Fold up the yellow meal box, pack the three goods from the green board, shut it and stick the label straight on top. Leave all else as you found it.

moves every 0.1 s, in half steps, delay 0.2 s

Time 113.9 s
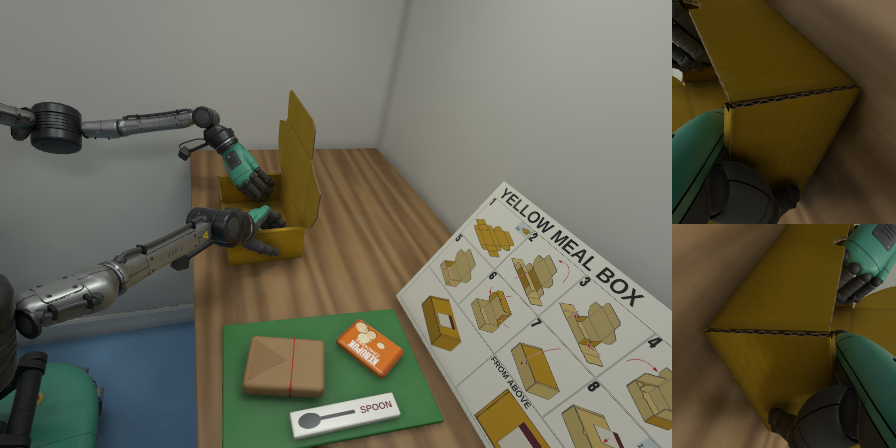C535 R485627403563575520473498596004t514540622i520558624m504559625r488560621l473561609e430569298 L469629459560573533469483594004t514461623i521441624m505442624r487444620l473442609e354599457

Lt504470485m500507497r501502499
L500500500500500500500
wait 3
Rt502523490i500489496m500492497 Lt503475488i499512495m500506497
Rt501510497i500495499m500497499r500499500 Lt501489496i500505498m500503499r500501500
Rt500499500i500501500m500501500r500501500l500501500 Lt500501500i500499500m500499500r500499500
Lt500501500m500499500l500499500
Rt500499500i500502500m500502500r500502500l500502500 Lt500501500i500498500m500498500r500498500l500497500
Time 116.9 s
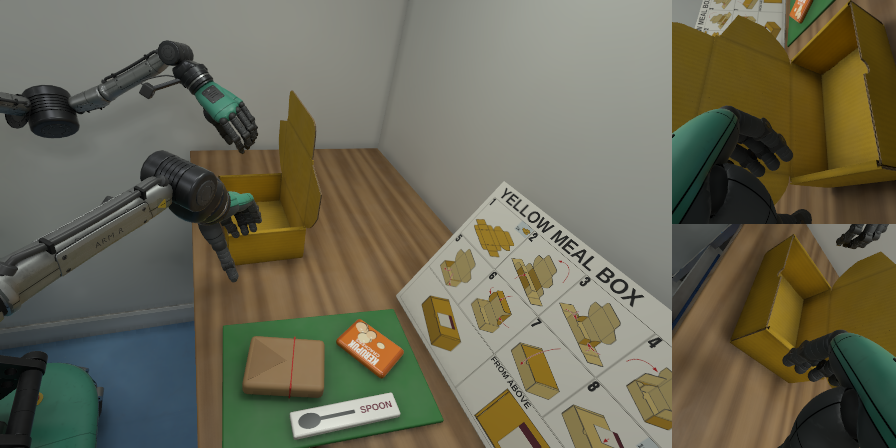C535 R471602368529596503490499600096t515490624i521602625m504604626r487603622l472601604e422558270 L452595459536591520430512571045t515484624i521423625m504423625r487423622l473421609e347593465

R471516394499508523500l501499501 L470460509482468509500
R474520393499508523500 L471460512480468508500
R474526393499508523500l500501500 L471462512480468508500
R474530399497508522500 L470462514483468507500
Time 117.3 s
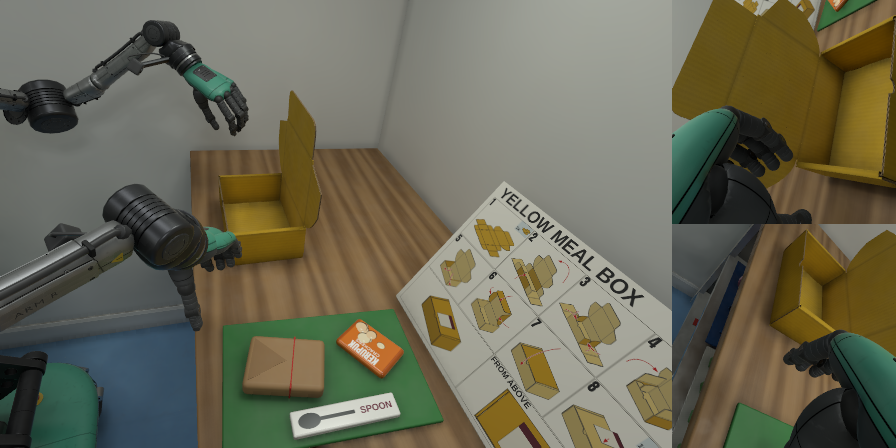C535 R464604346514599501496499600096t515488623i521603625m504606626r487607622l472604602e411559256 L445587461526596514415515551045t515484624i521423625m504423625r487423622l473421609e345591467

R480522431498506514500 L468468513482468509500
R491510470 L468468515482470509500
R500502494499500502500 L467470517482470509500
L469472519480468508500
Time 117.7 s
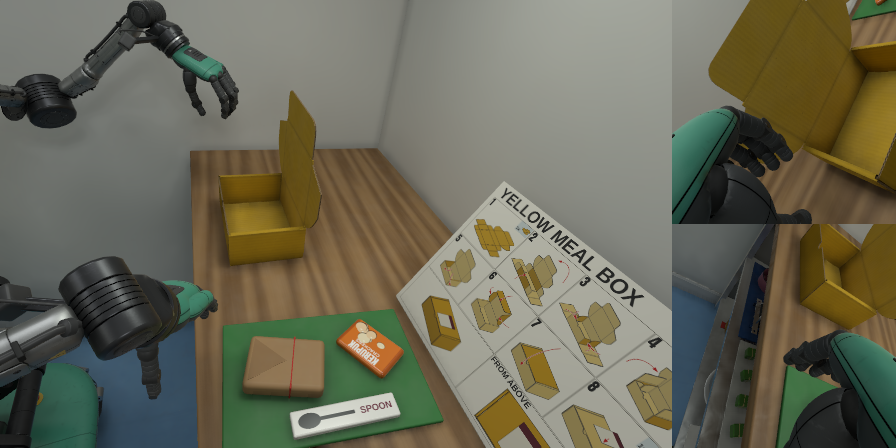C535 R458609326501600500501500600096t515488623i521603625m504606626r487607622l472604603e400560246 L438578463517598505404515524045t515484624i521423625m504423625r487423622l473421609e343588470

L469474519480468508500
L467474519482468509500
Ri500502499 L464476520482468509500
L464480520482470509500
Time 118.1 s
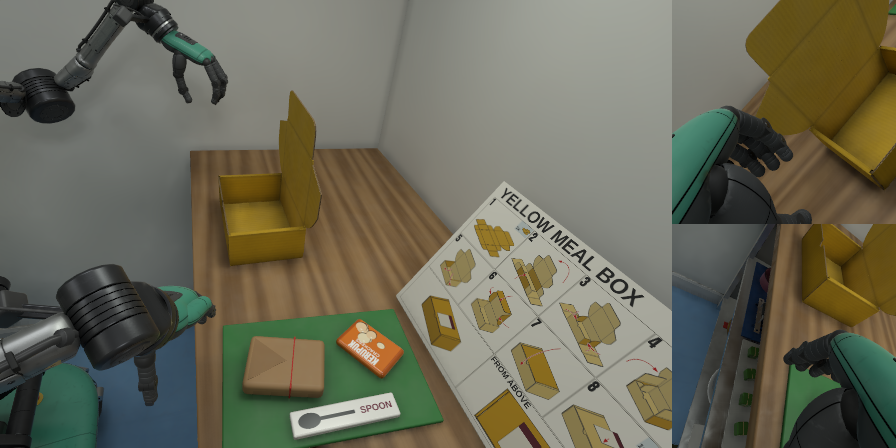C535 R459610326500600500501500600096t515488623i521604625m504606626r487607622l472604603e400560246 L432573467512599496401512503045t515484624i521423625m504423625r487423622l473421609e342586471

L465484522482470509500
L465486522482470509500e481486513
L476490515487478506500e481486513
hold
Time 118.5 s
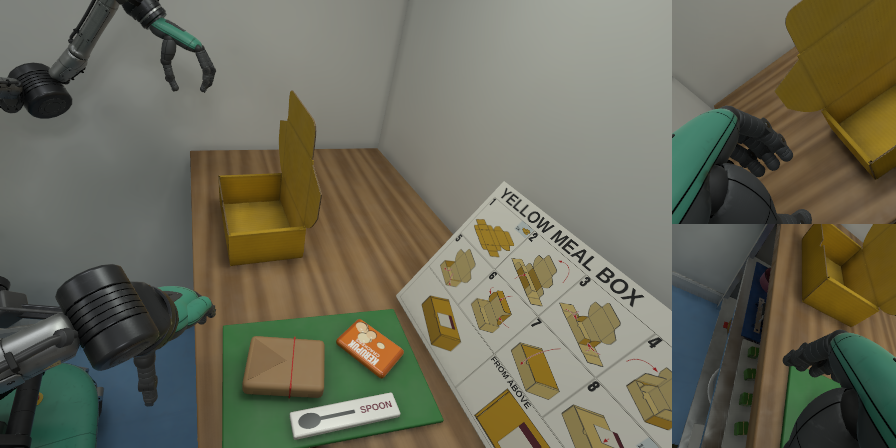C535 R459609326500600500501500600096t515488623i521602626m504606626r487607622l472604603e400560246 L424569471508599485402504479045t515484624i521423625m504423625r487423622l473421609e340584473

hold
R500500500 L500500500
hold
hold
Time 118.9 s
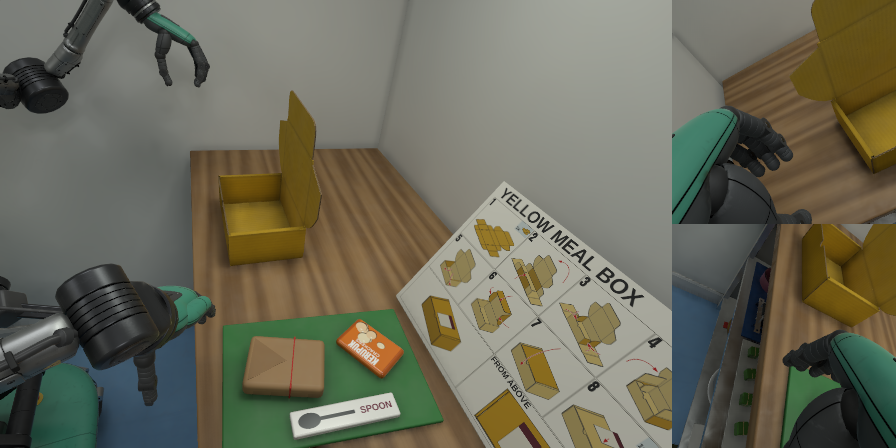C535 R459609326500600500501500600096t515488623i521601626m504606626r487607622l472604603e400560246 L421568472507598480405500469045t515484624i521423625m504423625r487423622l473421609e337583474

R498500499
R497498497 L497498497
R495498496 L495496496
hold
R498498499
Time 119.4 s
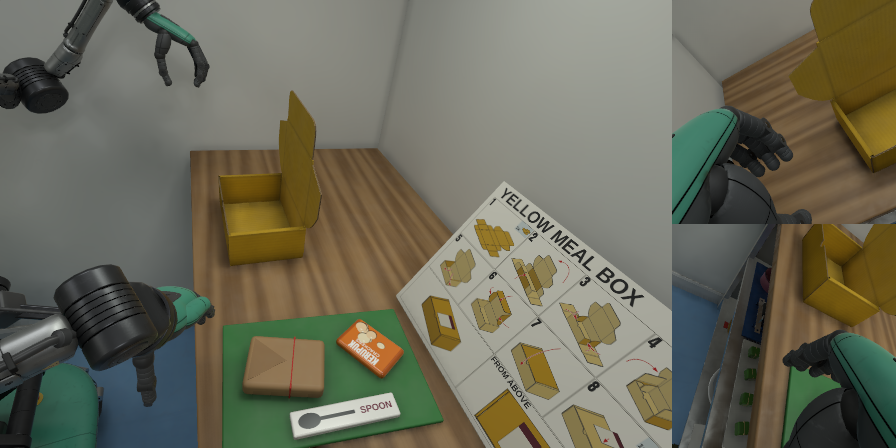C535 R458609326500600500501500600096t515488623i521601626m504606626r487607622l472604603e400560246 L421568472507598480405500469045t515484624i521423625m504423625r487423622l473421609e337583474

hold
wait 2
B504500500
B510499500
B517499500
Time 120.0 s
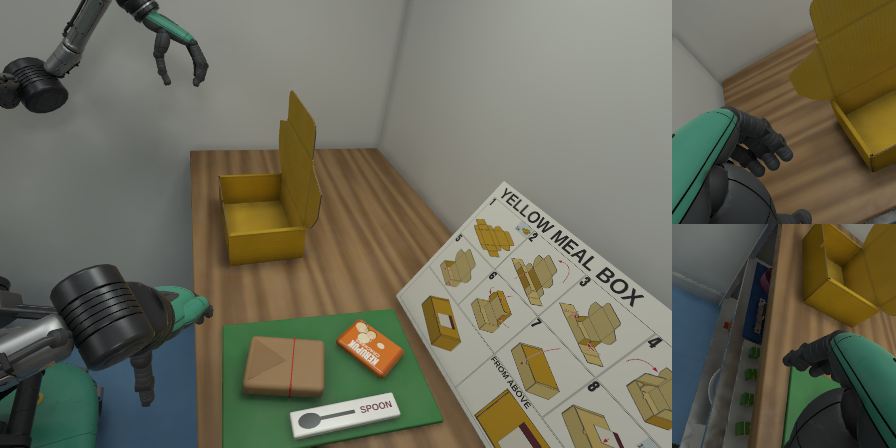C535 R458609326500600500501500600096t515488623i521601626m504606626r487607622l472604603e400560246 L421568472507598480405500469045t515484624i521423625m504423625r487423622l473421609e337583475

B524498500
B530498500
B534497500
B536497500
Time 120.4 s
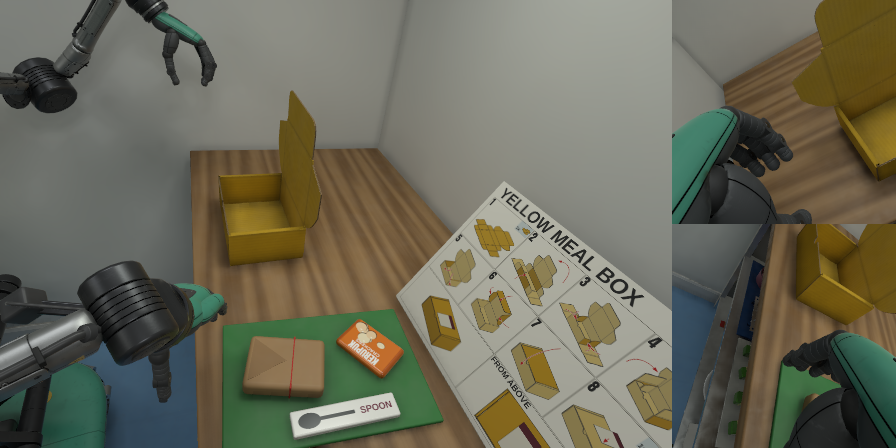C535 R465609328500600500501500600096t515488623i521601626m504606626r487607622l472604603e409560249 L428567475507598480405500469045t515484624i521423625m504423625r487423622l473421609e346583478

B538497500
B538497500
B537497500
B534498500
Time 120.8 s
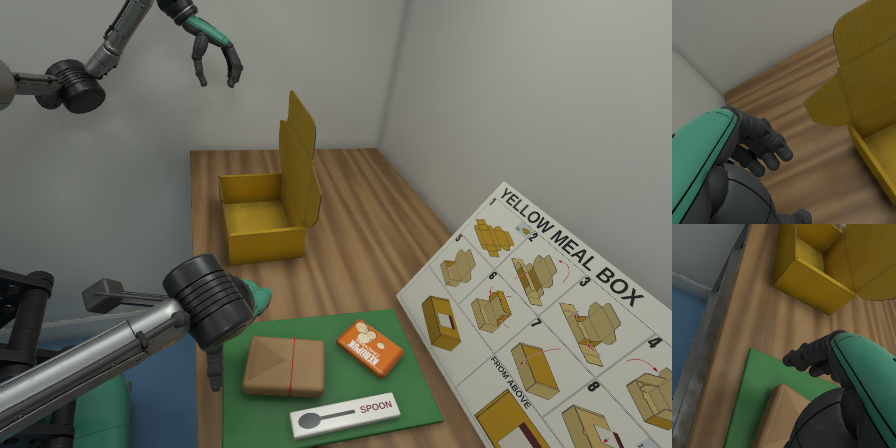C535 R478609332500600500501500600096t515488623i521601626m504606626r487607622l472604603e420560253 L441567479507598480405500469045t515484624i521423625m504423625r487423622l473421609e357583481

B530498499
B524498499
B518498500
B511499500
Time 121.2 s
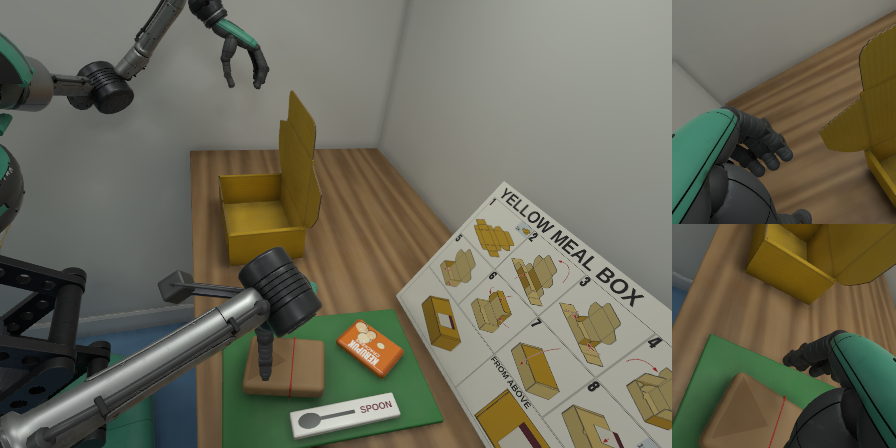C535 R492609337500600500501500600096t515488623i521601626m504606626r487607622l472604603e434560257 L455568484506598480405500470045t515484624i521423625m504423625r487423622l473421609e371583486

hold
hold
hold
hold
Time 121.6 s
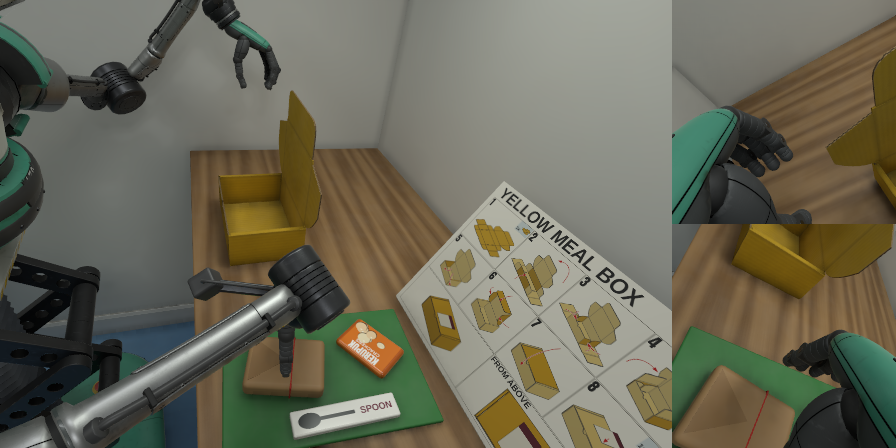C535 R497609338500600500501500600096t515488623i521602626m504606626r487607622l472604603e439560258 L460568485506598480405500470045t515484624i521423625m504423625r487423622l473421609e376583487

hold
hold
hold
hold
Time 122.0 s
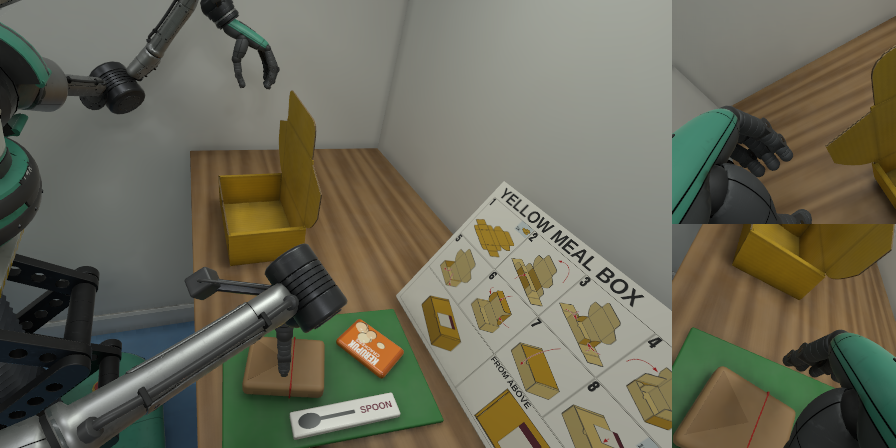C535 R497609338500600500501500600096t515488623i521602625m504606626r487607622l472604603e439560258 L460568485507598480405500470045t515484624i521423625m504423625r487423622l473421609e376583487

hold
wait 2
E499499
E486490
E465474
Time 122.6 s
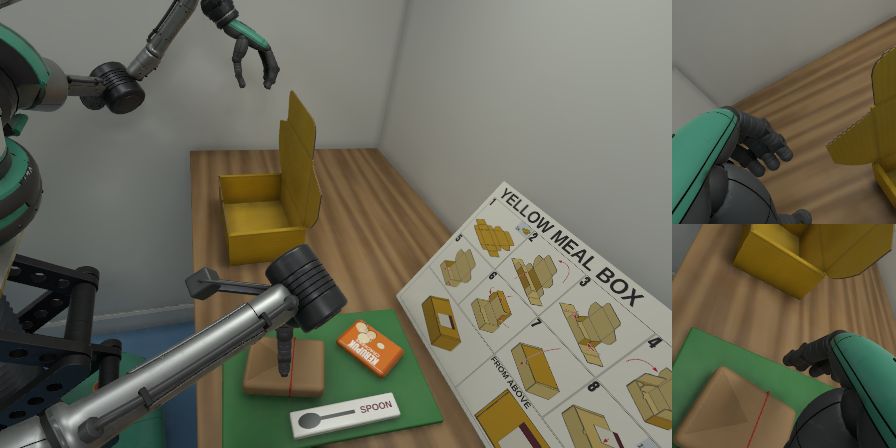C535 R497609338500600500501500600096t515488623i521602625m504606626r487607622l472604603e439560258 L460568485507598480405500470045t515484624i521423625m504423625r487423622l473421609e376583487

E448461
E450462
hold
hold
